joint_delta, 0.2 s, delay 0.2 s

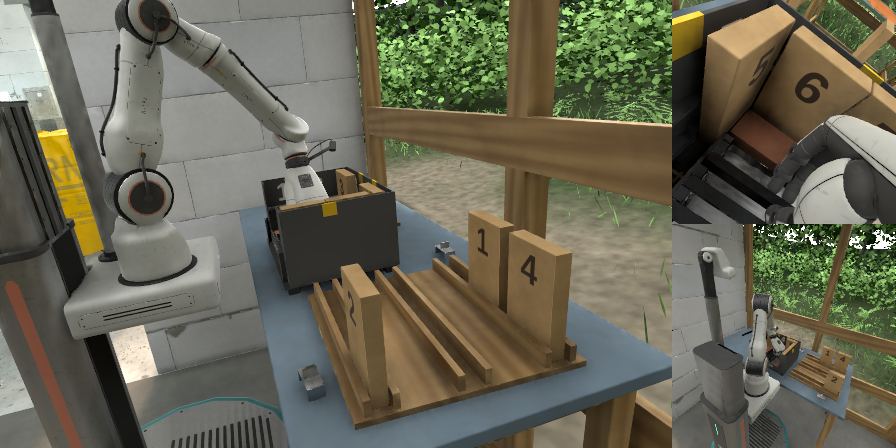R joints -26 11 127 -45 65 116, 462 109 83, 2 23 -97, 3 -97 -23, 11, tips 22 50 176, 34 82 178, 9 82 178, -15 61 79, -31 60 72. Torso joints 470. Base. Camera 264 -945 475, 22 92 -32, 96 -26 -11

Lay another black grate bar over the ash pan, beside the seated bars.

R505477497498526473507t500497500i500503500m500503500r500501500l501500500 B500500500
